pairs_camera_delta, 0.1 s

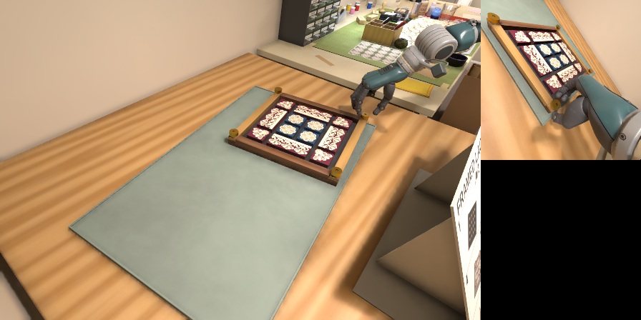R 367 -144 873, -6 75 66, -99 -10 3, 32, tips 15 23 124, 24 71 126, 6 71 126, -10 41 62, -22 40 56. Base. Camera 522, 3 -75 -66

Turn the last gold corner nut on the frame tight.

position x=-1 y=-2 z=+0 rotation rx=+0.5 ry=-12.5 rz=-10.3 grip=+1 thumb thumb_x=+0 thumb_y=-1 thumb_z=+0 index index_x=+0 index_y=+0 index_z=+0 middle middle_x=+0 middle_y=+0 middle_z=+0 ring ring_x=+0 ring_y=+0 ring_z=+1 little little_x=+0 little_y=+0 little_z=+1
